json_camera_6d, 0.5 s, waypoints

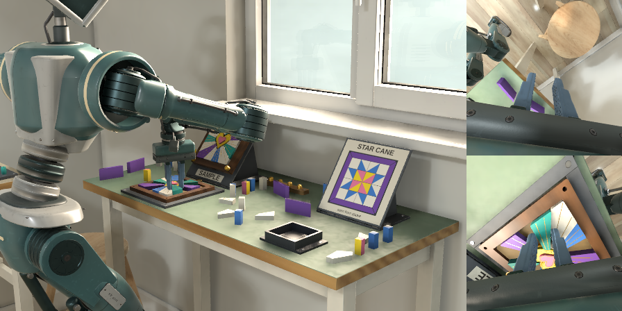R -163 81 1869, 2 96 26, -94 10 -31, 23. L -488 -104 2137, 2 97 24, 18 -24 95, 28. Base. Camera 572, -2 -97 -25
{"right": {"position": [-0.163, 0.081, 1.869], "rotation": [0.330, 0.243, -0.912, -0.944, 0.105, -0.313], "gripper": 0.023}, "left": {"position": [-0.488, -0.104, 2.137], "rotation": [-0.984, -0.024, 0.178, 0.179, -0.239, 0.955], "gripper": 0.028}, "base": [0.000, 0.000, 0.000]}

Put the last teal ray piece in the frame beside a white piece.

{"right": {"position": [-0.162, 0.082, 1.869], "rotation": [0.329, 0.242, -0.913, -0.944, 0.105, -0.312], "gripper": 0.038}, "left": {"position": [-0.488, -0.104, 2.137], "rotation": [-0.984, -0.024, 0.178, 0.179, -0.239, 0.954], "gripper": 0.028}, "base": [0.000, 0.000, 0.000]}
